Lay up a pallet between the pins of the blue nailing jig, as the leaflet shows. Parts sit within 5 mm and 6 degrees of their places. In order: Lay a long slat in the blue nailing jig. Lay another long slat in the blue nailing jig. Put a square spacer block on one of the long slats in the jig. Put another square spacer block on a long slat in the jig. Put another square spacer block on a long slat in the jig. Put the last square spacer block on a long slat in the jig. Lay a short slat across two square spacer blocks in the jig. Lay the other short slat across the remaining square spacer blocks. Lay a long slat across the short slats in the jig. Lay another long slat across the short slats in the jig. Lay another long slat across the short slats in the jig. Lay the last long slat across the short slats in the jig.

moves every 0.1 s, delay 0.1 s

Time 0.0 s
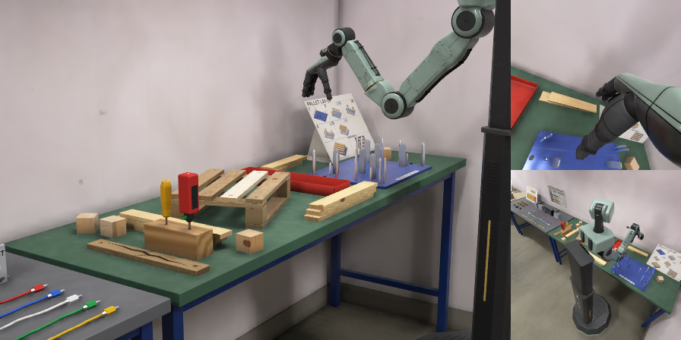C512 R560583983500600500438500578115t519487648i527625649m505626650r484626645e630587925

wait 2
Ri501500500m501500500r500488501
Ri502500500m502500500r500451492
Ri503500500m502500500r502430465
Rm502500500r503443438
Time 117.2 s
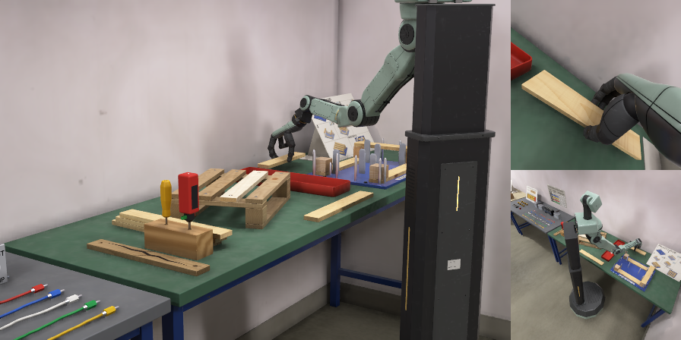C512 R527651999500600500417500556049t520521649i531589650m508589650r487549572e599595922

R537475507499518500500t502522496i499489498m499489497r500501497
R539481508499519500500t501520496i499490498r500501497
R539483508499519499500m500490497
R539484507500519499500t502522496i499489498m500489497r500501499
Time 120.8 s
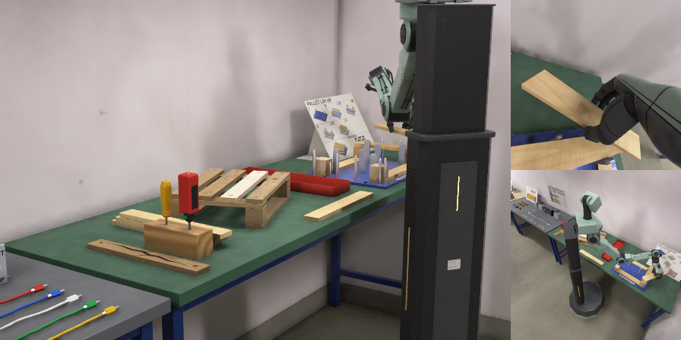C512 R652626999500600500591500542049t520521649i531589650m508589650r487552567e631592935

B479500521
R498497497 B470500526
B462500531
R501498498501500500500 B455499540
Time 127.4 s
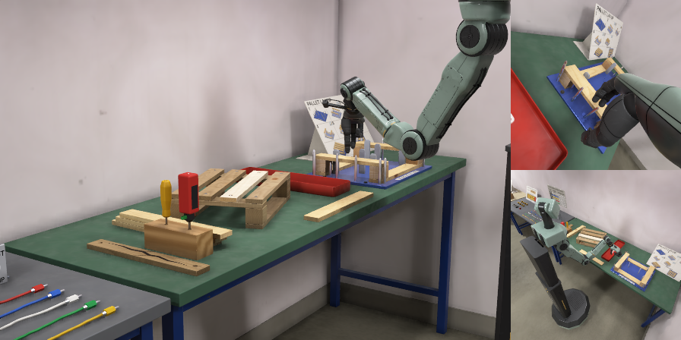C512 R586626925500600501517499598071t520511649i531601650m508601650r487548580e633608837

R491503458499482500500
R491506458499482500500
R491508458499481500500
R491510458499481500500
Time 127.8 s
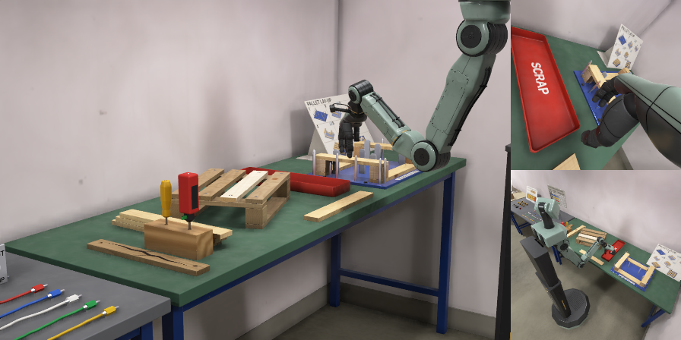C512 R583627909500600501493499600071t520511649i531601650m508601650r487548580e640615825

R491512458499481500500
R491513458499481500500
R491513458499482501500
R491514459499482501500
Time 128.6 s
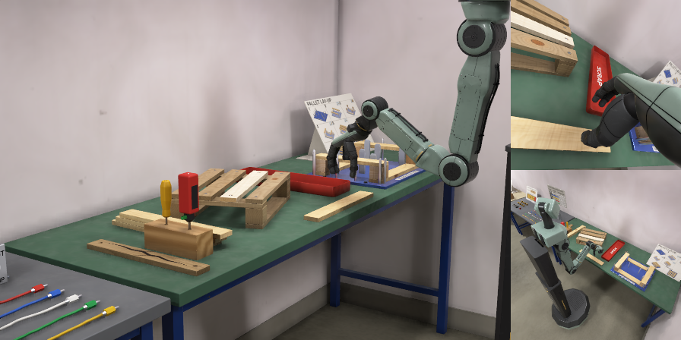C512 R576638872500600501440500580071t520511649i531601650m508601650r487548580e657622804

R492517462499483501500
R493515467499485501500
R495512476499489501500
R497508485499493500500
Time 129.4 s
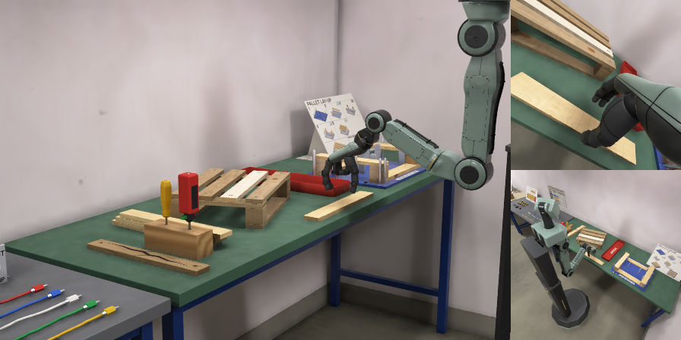C512 R571647851500600500418500557071t520511649i531601650m508601650r487548580e667623797

hold
R500511499500499500500
R499521499
R499526499
R500525499
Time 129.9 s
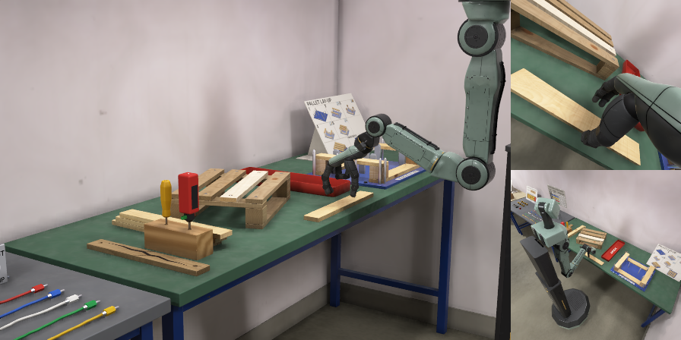C512 R571652851500600500417501556071t520511649i531601650m508601650r487548580e668623796

R501521499500499501500
R500515500
R500507501
hold
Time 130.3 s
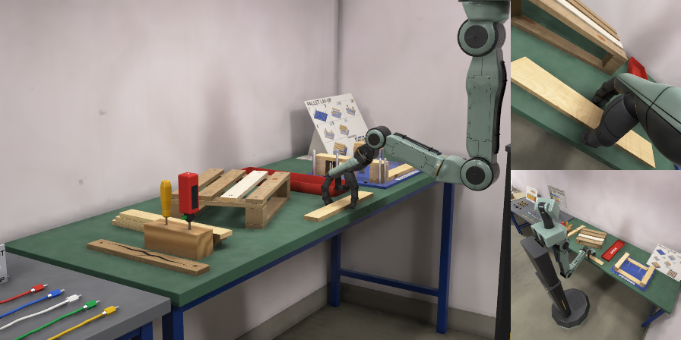C512 R571661851500600499417500555071t520511649i531601650m508601650r487548580e670623794

Rt499501500
hold
Rt499502500i500499500m500498500
Rt499505500i500495500m500495500
Rt500509500i500492500m500491500
Rt500512500i500490500m500489500
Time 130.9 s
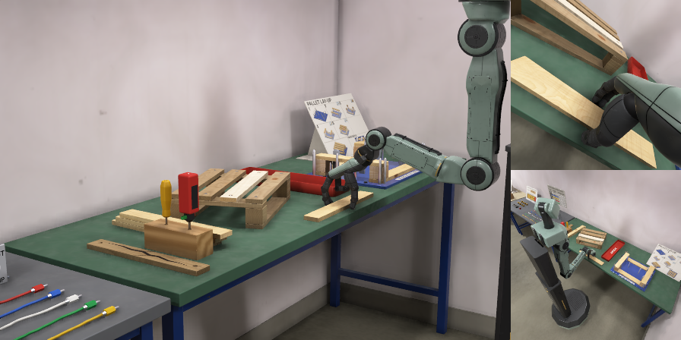C512 R571661851499600500417500555068t520512649i531599650m508599650r487548580e671623794

Rt500512500i500495500m500495500
Ri500494500m500501500
Rt500505499m500497499
Rt501520496i499489498m499489497r500500497
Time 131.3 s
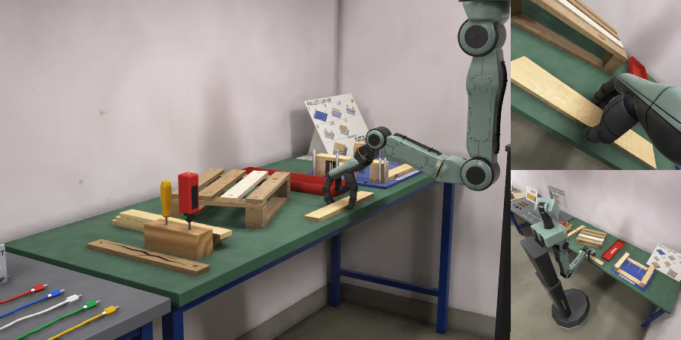C512 R571661851500600499417500555053t520520649i531591650m508592650r487548580e670623794

Rt503534491i498482496m499482495r500500496
Rt503539489i498480495m499481494
R500499500t504540488i498478495m499480494r500500497
R502487501r500500497
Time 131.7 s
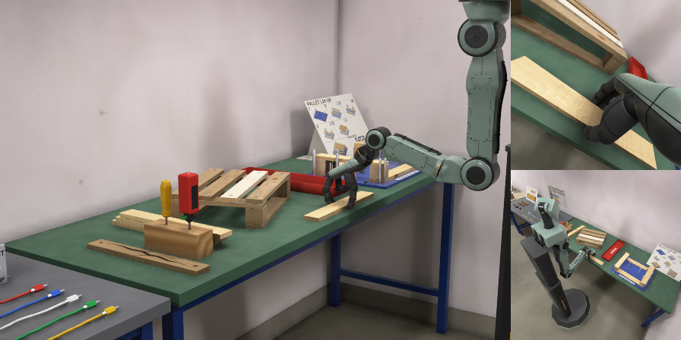C512 R571661851500600499417500555049t520522648i531589650m508589649r487548576e671623794

R507473503t503538489i498479495r500500497
R519466507500501500500t503534491i498481496m500483495r500501497
R532467512500502500500t502530493i498483497m500485496r500501497
R541474516500503500500t502526494i499485497m500487497r500501497
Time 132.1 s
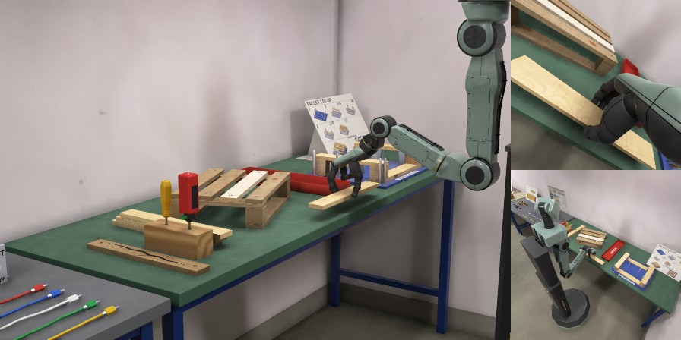C512 R575652852499600500417500556049t520522649i531589650m508589649r487549572e671623794

R546483518500503499500t501523495i499487497m500488497r500501497
R548490519500503499500t501521496i499488498m500489497
R549494519500503499500t501520497r500501498
R548495518500503499500t502522496r500501499
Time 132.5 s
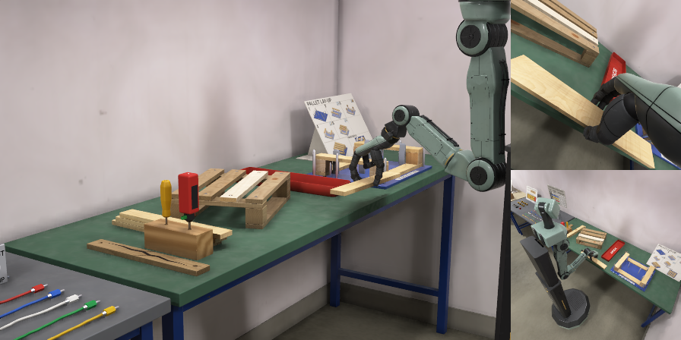C512 R597643861499600500420499560049t519521649i531589650m509589650r487550569e674622788

R546495518500503499500t502527494i498486497m499487496
R545495518500503498500t502528494m499487497
R545495518500503498500t502529494i498486497
R545495517500503499500t503530493i499485497m500486496
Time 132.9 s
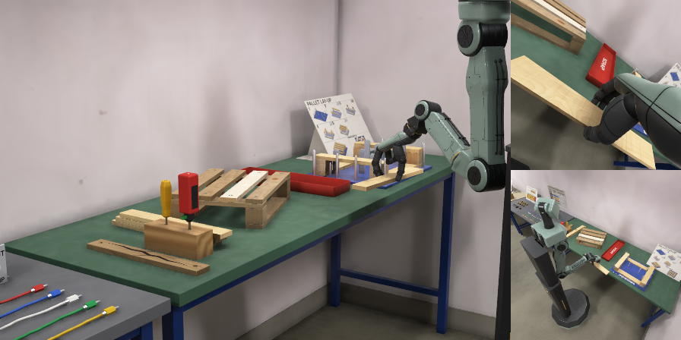C512 R617641869499600500422499563049t519520649i531589650m508589650r487551568e673622782

R545495517500503499500
R545494518500503498500t502529494
R546494519500503498500t502528494i498486497m499487496
R548495519500503499500
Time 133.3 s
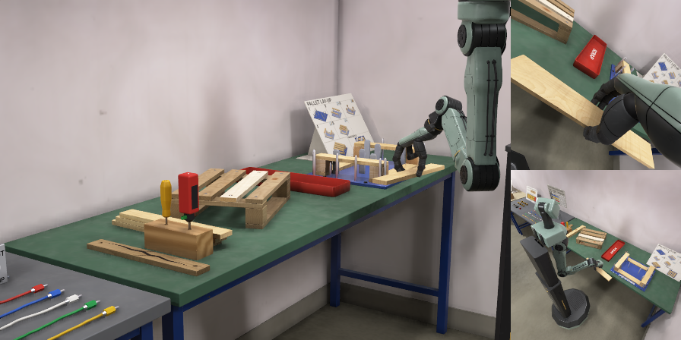C512 R634639876499600500425499566049t519521649i531588650m509589650r487551568e667622784

R549495519500503499500t502527494
R549494519500503499500
R549494519500503498500
R550494519499503498500
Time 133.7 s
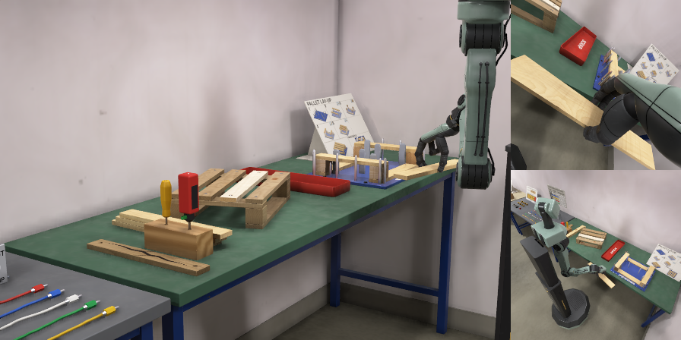C512 R657636886499600500428499570049t519520649i530589650m508589650r487551568e666623794

R550494519499503499500
R550494519500503499500
R550494519500503499500
R549493520500504499500
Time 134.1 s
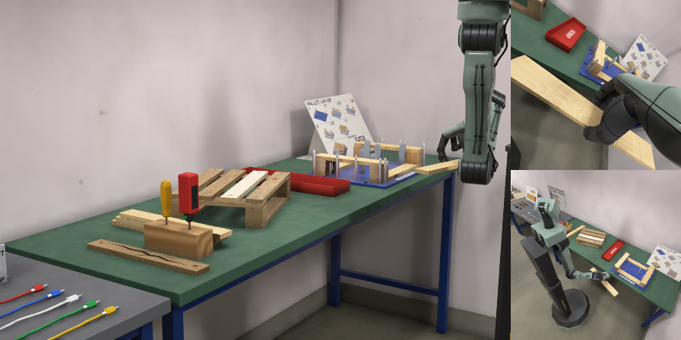C512 R679634894499600500431499573049t519520649i530589650m508588650r487551568e671622808

R549494519500504499500
R549494519500503499500
R549494519500503499500
R549493519500503499500
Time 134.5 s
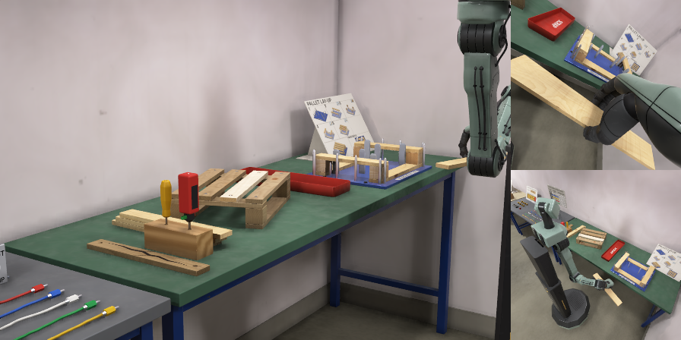C512 R698632902499600500435499576049t519520649i530589650m508589650r487551568e682619820

R549493519500503499500
R549493519500503499500
R549494519500503498500
R548494519500503499500
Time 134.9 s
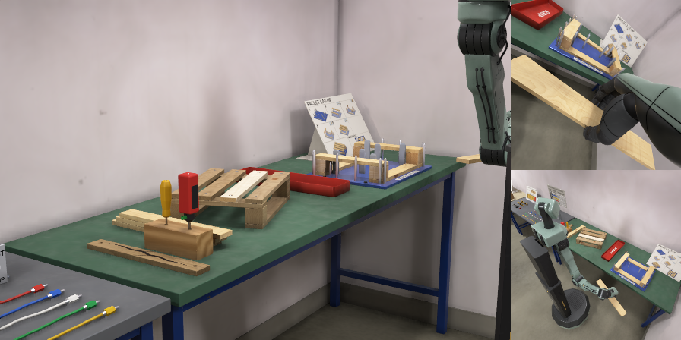C512 R722629912499600500438500579049t519520649i530589650m508588650r487551568e695612831

R548493519501503499500
R547493518501503499500
R541494516500503499500
R533495512500503499500
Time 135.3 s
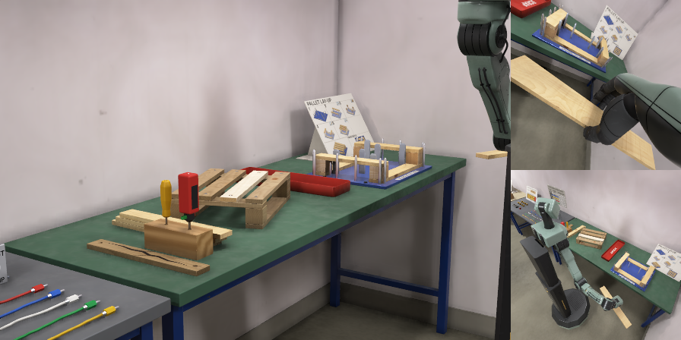C512 R743627920499600500442500581049t519520649i530589650m508588650r487551568e708603840

R522497508
R513498505501501499500
hold
hold
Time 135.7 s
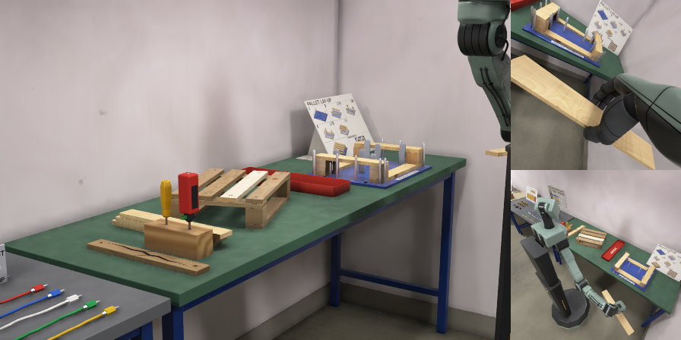C512 R752626923499600500443500582049t519520649i530589650m508588650r487551568e715597845

R499499500
hold
R500499500500500499500 B502500501
B508500507
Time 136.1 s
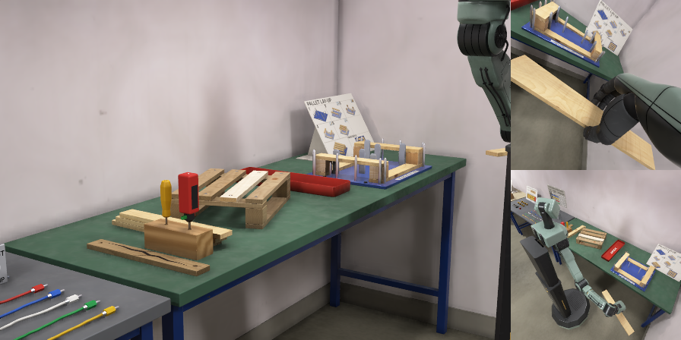C512 R751626923500600500443500582049t519520649i530589650m508588650r487551568e715597844

B518500516
B530501525
R496500503 B539501532
R495500503 B547502537
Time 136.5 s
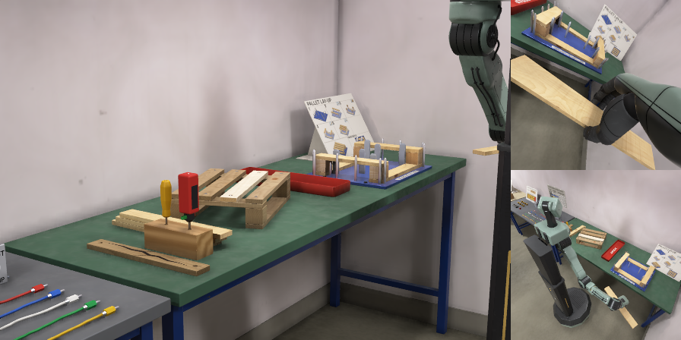C512 R736625933500600500439500579049t519520649i530589650m508588650r487551568e706597851

B553502543
B556502545
B557502546
B556503547
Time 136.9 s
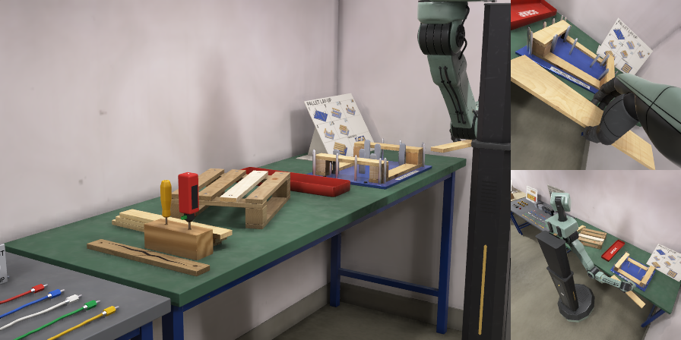C512 R702626951500600500430500572049t519520649i530589650m508588650r487551568e680597867

B553502545
B548502538
B541501533
B532501526
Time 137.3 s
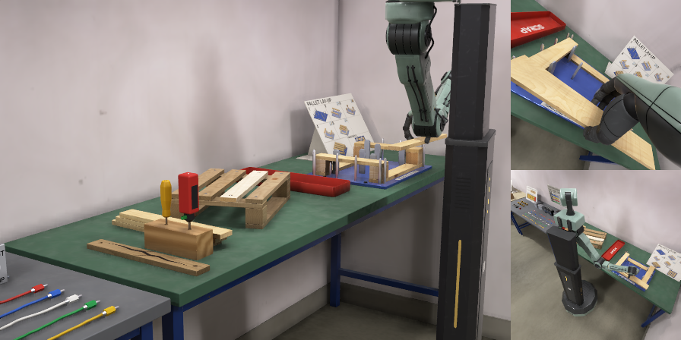C512 R655626967501600500420501560049t519520649i530589650m508589650r487551568e649597880

B521501517
R504499499 B510500508
hold
hold
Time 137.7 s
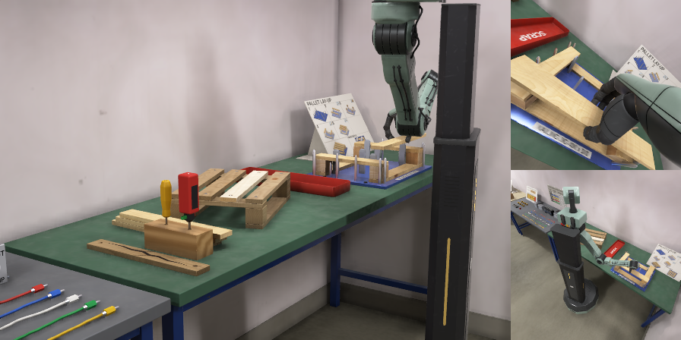C512 R642626971501600500418501557049t519520649i530589650m508588650r487551568e636597884

hold
R498499500
hold
hold
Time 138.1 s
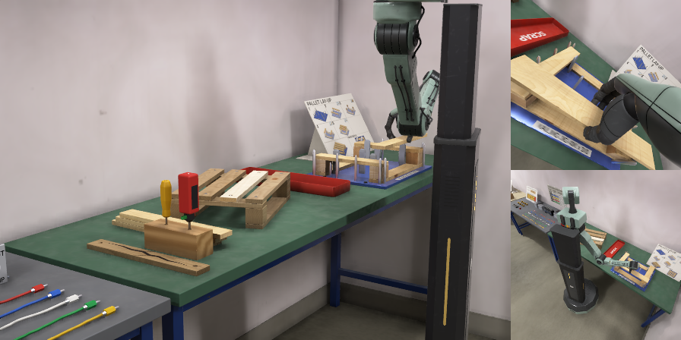C512 R643626971501600500418500557049t519520649i530589650m508588650r487551568e637597884

Rt501528494
hold
hold
R496502500500499500500
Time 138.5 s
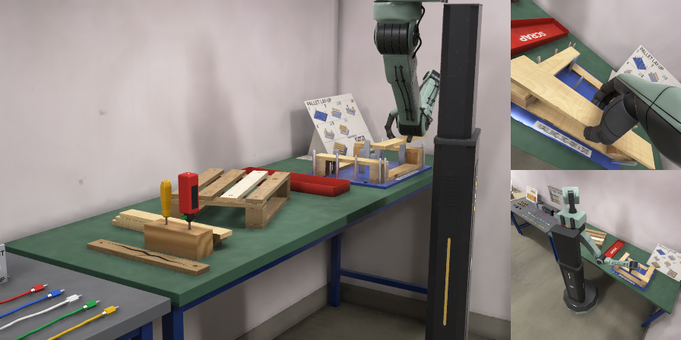C512 R643626971501600500418500557049t519520649i530589650m508589650r487551568e637597884

R494505499
R495504499501499500500
R498502500
R499501500
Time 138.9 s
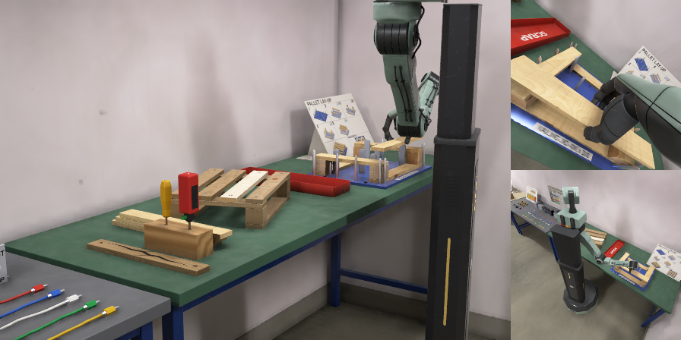C512 R641627971501600501417500556049t519520649i530589650m508589650r487551568e636598883

R499500499
hold
hold
hold
R499507500
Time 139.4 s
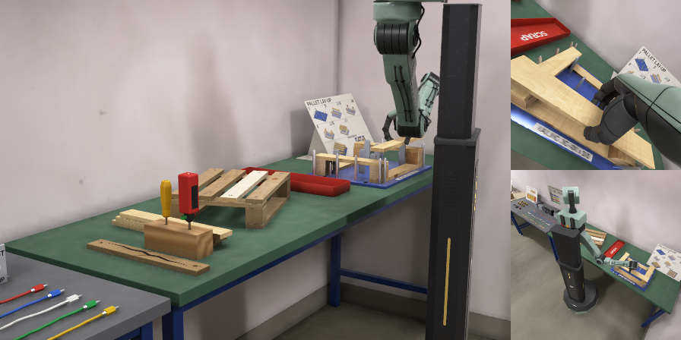C512 R640627971501600501417500556049t519520649i530589650m508589650r487551568e635598883

R499515500
R499520499
R499520500
R500515499
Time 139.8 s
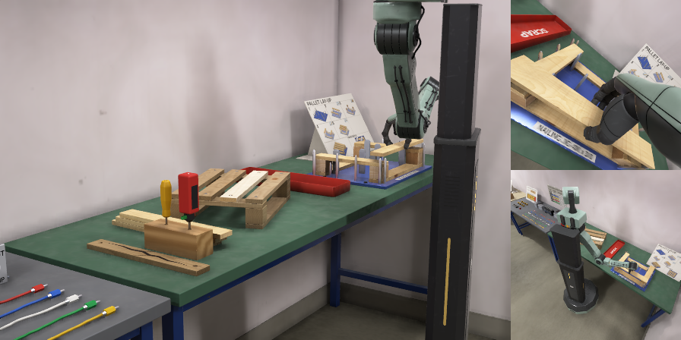C512 R640633971500600501417500556049t519520649i530589650m508589650r487551568e635599882

R500508499
R500504500
hold
R500500500
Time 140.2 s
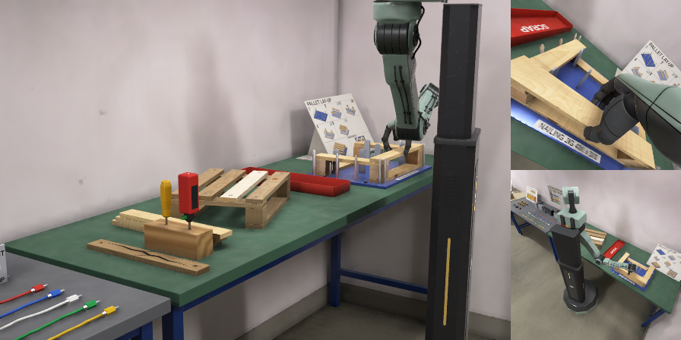C512 R640638970500600501417500556049t519520649i530588650m508588650r487551568e634600881

R500501500
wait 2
Rt501514498i500493499m500493498
Rt501500500i500499500m500499500
Rt500499500i500501500m500501500
hold
Rt499500500i500501500m500501500
Ri500501500m500501500
Rt500496500i500505500m500505500r500500501
Rt501493500i500509500m500509500r500498506
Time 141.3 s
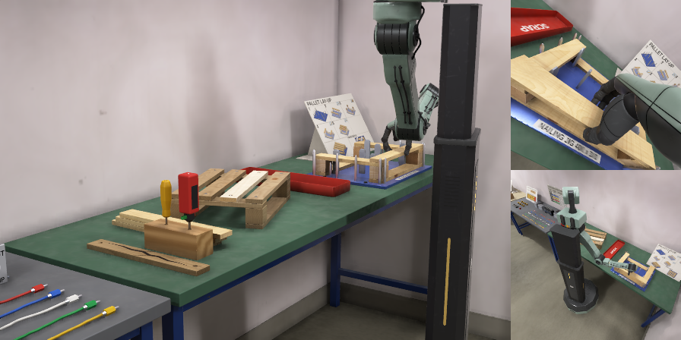C512 R640638971500600501417500556054t519518649i531591650m508591650r487551568e634600881

Rt501495500i500507500m500507500r500497508
Rt500499500r500498508
Rt500501500r500499506
hold
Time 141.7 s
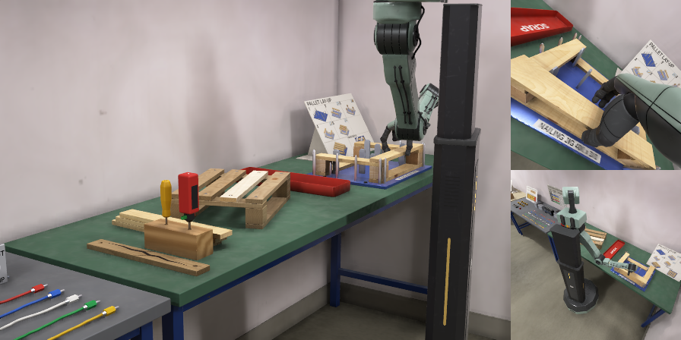C512 R640638971500600501417500556067t519512649i531599650m508599650r487549575e634600881

R498493499r500500502
R493482497500499500500
R479477491501496500500
R458479483501493500500
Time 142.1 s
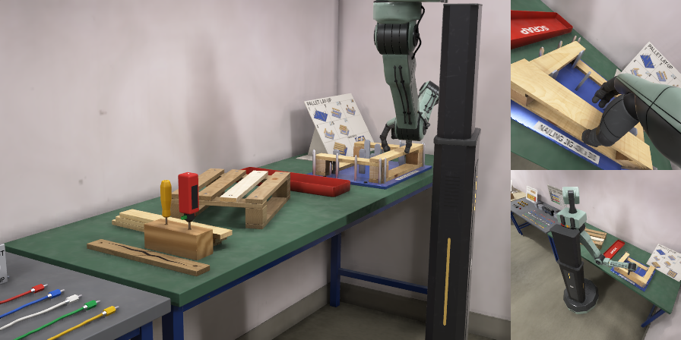C512 R639635970500600501417500555066t519513649i531599650m508599650r487548579e634600881

R442483476500491500500
R435484474500490500500
R433486472500489501500
R434488471500488501500
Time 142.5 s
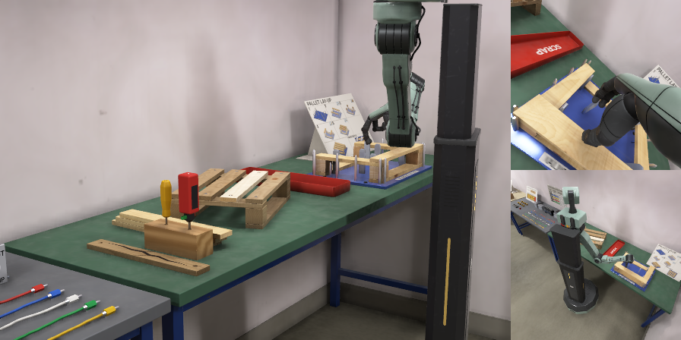C512 R617626961501600503411500545067t519513649i531599650m508599650r487548579e624606876

R435490470499488501500
R434492468499489501500
R434495467499489501500
R435498465499488501500
